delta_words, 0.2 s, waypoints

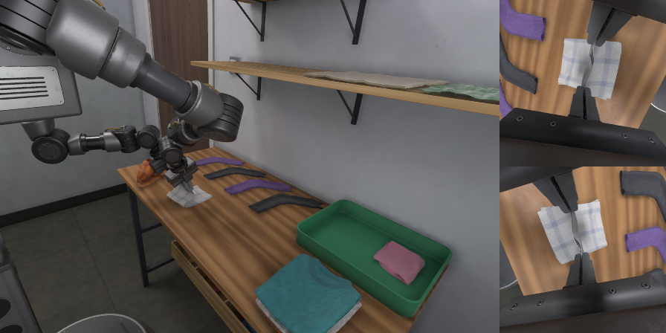R -209 508 896, 17 90 39, 67 -40 62, 2. L -272 509 964, 41 90 14, -67 40 -63, 2. Base. Camera 585, 2 41 91, 100 -5 0

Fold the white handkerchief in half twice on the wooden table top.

R right 13 down 10 away 14 tipnear 3 tipleft 3 close 2 L right 13 down 10 away 14 tipnear 3 ccw 1 tipleft 4 close 2 B500500500
